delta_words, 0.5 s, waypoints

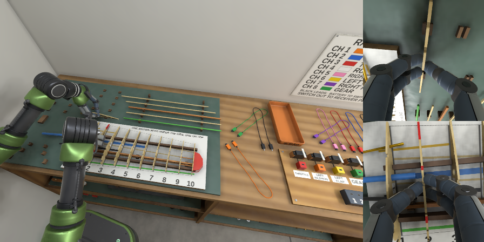R -323 588 348, 5 93 37, 99 0 -14, 0, tips 0 -8 146, 12 8 147, -12 8 146. L -388 610 516, 20 98 -2, 14 0 99, 0, tips 0 8 145, 12 -8 146, -12 -8 147. Base. Camera 650, 3 79 62, 100 -4 0

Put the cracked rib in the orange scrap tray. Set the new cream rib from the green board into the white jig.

R right 4 up 25t500507497i500493497m500496498 L left 1 up 32 tipaway 0t500493497i500506498m500505498 B500500500
